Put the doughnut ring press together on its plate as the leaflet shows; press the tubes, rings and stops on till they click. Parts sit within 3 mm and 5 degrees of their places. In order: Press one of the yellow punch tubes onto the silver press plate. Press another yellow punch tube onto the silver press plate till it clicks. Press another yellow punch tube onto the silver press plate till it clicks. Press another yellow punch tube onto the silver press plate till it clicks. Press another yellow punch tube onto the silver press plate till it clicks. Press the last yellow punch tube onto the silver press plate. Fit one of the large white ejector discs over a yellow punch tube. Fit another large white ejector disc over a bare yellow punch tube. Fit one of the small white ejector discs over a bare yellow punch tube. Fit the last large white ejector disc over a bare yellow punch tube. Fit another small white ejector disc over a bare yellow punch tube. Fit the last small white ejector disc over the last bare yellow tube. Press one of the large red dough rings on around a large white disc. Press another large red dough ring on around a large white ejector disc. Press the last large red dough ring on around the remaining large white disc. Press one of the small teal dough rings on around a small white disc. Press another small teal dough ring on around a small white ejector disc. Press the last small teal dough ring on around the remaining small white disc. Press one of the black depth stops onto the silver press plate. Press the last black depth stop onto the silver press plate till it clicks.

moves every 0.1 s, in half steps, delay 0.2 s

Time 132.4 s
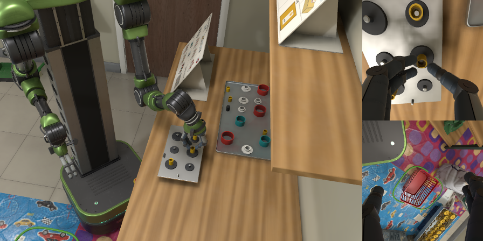C546 R381831491520594472554466423126t500425646i512574647m488574647e333749561 L523776483500600500594500466015t500516645i512483647m488485646e470767551

L500510496t500496500i500505500m500505500
L500518498t500496500i500506500m500505500
L500526498t500495500i500506500m500505500
L500534498t500499499i500502499m500502499
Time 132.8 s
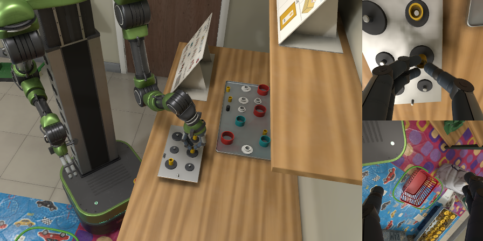C546 R381831491520594472554466423126t500425646i512574647m488574647e333749561 L523777483500600500594500466003t500510645i512490647m488491647e470767551

L500542498t500496498i500505498m500504498
R501502496 L500542498t500494497i500507497m500506497
L500536498t500494498i500508497
L500520498
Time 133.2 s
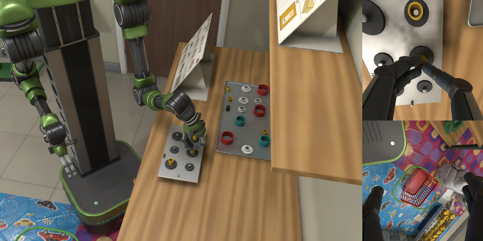C546 R380831491520594472554465423126t500425646i512574647m488574647e333749561 L523778483501600499594498466000t500508644i512490647m488491647e470768552

L500500498
L500482498t500498500i500505498m500504498
L498466498t500505501i500499499m500497499
L498464498t500510501i500494499m500493499
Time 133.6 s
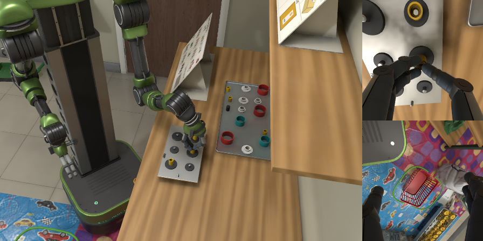C546 R381831491520594472554466423126t500425646i512574647m488574647e333749560 L523778483501600500594499466000t500507643i512490647m488491647e470768551

Lt500510502i500493500m500492500
hold
hold
hold
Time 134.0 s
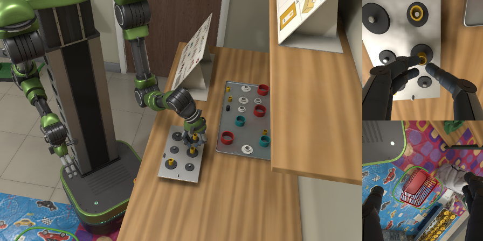C546 R381831491520594472554466423126t500425646i512574647m488574647e333749561 L523773483500600500594500466012t500515645i512486646m488486646e471767549

L519502504500496500500t500504500i500496500m500496500
L540500513500492500500
L574500527500486500500
L600500540500482500500
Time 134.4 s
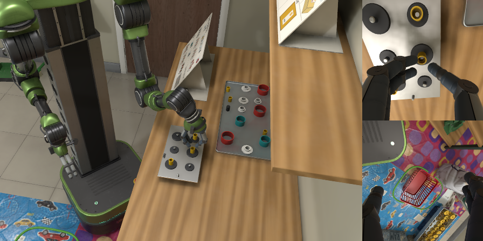C546 R381831491520594472554466423126t500425646i512574647m488574647e333749561 L524773483500600500594500466018t500518646i512483647m488483646e471767549

L619502550500480500500
L627502553500478500500
L629502553500478498500
L629502553502478498500
